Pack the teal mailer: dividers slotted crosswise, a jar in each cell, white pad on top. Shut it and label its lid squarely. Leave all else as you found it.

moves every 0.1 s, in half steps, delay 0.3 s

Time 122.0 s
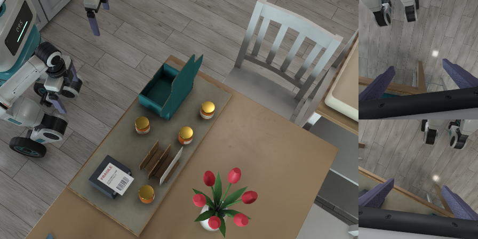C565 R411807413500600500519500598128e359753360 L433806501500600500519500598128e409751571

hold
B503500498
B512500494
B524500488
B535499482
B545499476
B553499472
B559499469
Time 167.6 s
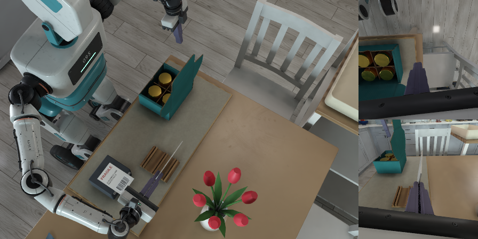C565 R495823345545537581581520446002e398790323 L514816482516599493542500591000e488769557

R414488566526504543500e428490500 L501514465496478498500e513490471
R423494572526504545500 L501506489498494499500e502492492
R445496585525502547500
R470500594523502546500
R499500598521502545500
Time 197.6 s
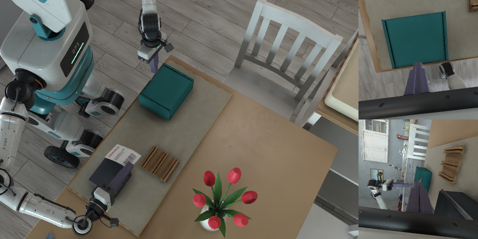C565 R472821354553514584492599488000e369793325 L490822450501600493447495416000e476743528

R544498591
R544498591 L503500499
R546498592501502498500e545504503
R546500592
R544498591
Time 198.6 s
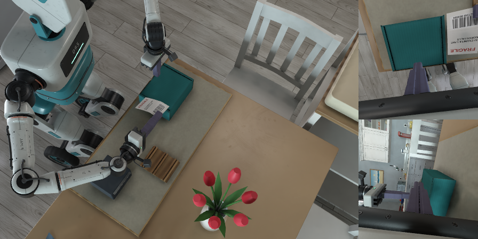C565 R497820406553512584494599490000e391798327 L491820447500600500446500416000e476743520

R530514560
R518526537
R509534518501500498500
R504538506
R501536503
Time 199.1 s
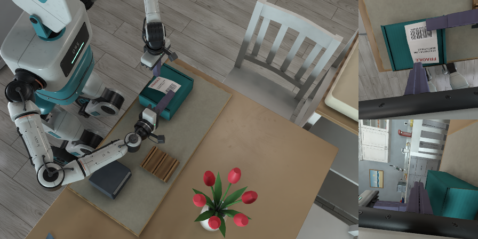C565 R508822428553511584494599491000e408802334 L491820447500600500446500416000e476743520

R499522502
R501508498
hold
hold
hold
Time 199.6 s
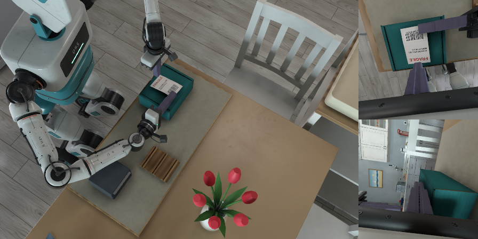C565 R509830431553510584495599491000e410808337 L491820447500600500446500416000e476743520

hold
R498498499
hold
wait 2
L503528497
L508554493
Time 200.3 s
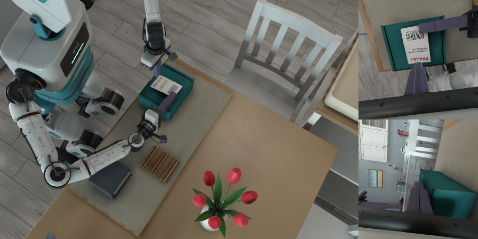C565 R509830430553511584495599491000e410808336 L491820447500600500446500416000e476743520

L510558493
L507550494
L503542497
L502532501
R500498500502502501500 L500516500
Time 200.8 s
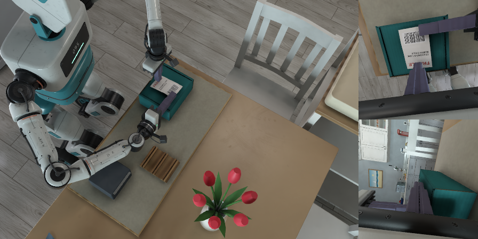C565 R509830430553511584494599491000e410808336 L493829446499600500446500416000e479746518

R503496499502502501510
R504496500500502500509
hold
hold
hold
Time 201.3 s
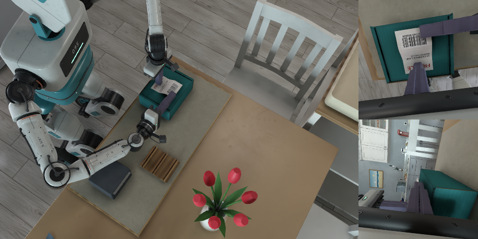C565 R509830430553510584494599492000e410808336 L493835445500600499447500415000e480749517

hold
R500500500502500501497
hold
R503502499500500500508
hold
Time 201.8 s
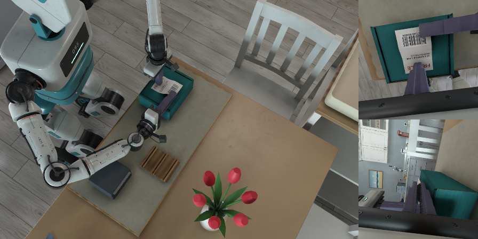C565 R509829430554510584494599491008e410808336 L493835445501600499447500415000e480749517

hold
hold
hold
hold
R497500497
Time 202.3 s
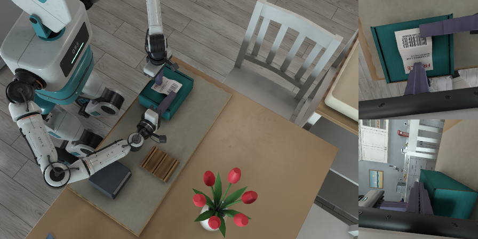C565 R509829430554510584494599492006e410808336 L493835445501600499447500415000e480749517

R488496479e485488489
R475492458e466480478
R466482445
R460474438500500500540
R459462435500500500540
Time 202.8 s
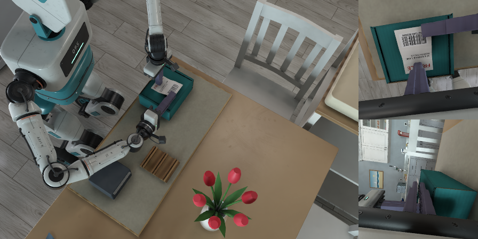C565 R508829428554510584494599492007e408807335 L493835445500600499447500415000e480749517

R460454433500498500540 L500508500
R463460441500498500540 L510498493
R473470454500500500522 L522486486
R485482475 L532488479
R494494493 L534498478
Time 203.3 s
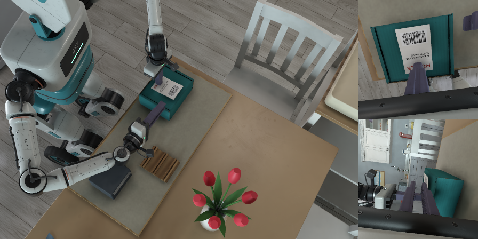C565 R497820411554510584494599491028e392799328 L493835445500600499447500415000e480749517

L525512483
L513518491
L505514498
hold
hold
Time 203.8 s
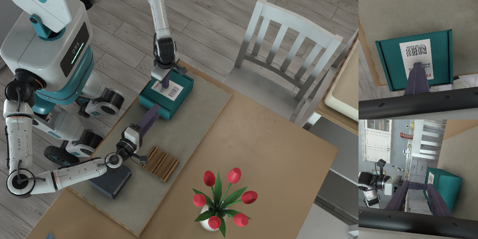C565 R493816405554510584494599491050e386796326 L501834440499600500446500416000e482751511

L505510498
L514498493
L525488485
L532486479
L534496478
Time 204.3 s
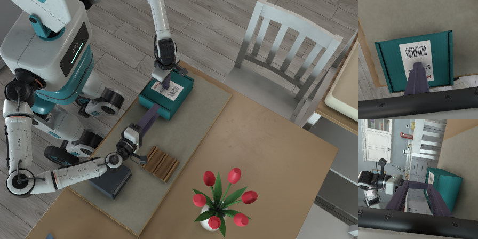C565 R493816405554510584495599491050e386797326 L501834440499600500446500416000e482752511

L525512483
L515520491
L506514496
hold
R503502499
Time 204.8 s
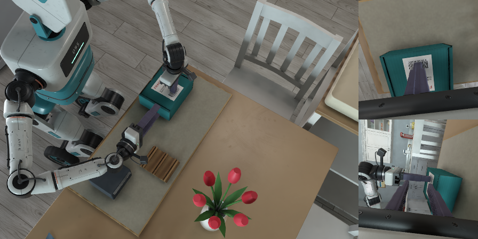C565 R493816405554510584494599491050e386797326 L509834435499600500446500416000e483755505

L504508500
L503484503
L498456510501500498540e488472512
L484430530499500497540e482456534
L473424549500500500540e479454554
L471426557499500502540
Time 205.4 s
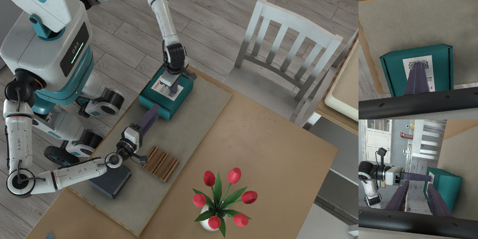C565 R493816405554510584494599491050e386797326 L509833435499600500446500416000e483755505

L472430555499500502540
L476440548502500501533
L479454536
L489476519
L497494507
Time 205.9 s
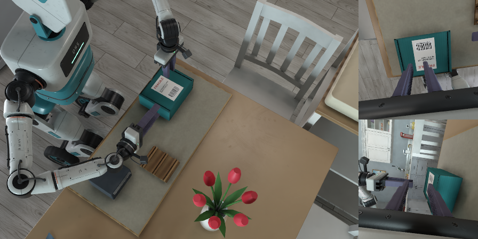C565 R493816405554510584494599491050e387797326 L503814448500600499446499416038e477744519

hold
L500500500
hold
hold
hold
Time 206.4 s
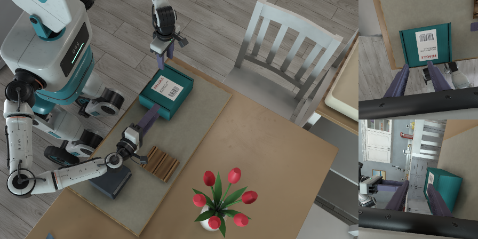C565 R493816405554510584494599491050e387797326 L500807453500600500446500416050e475741523

hold
hold
hold
hold
hold
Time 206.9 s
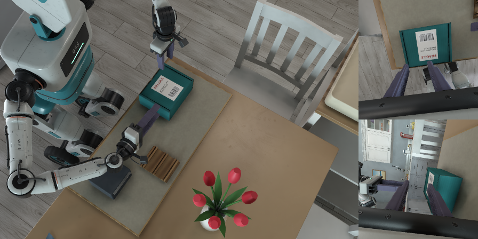C565 R493816405554510584494599491050e386797326 L500807453500600500446500416050e475741523

done
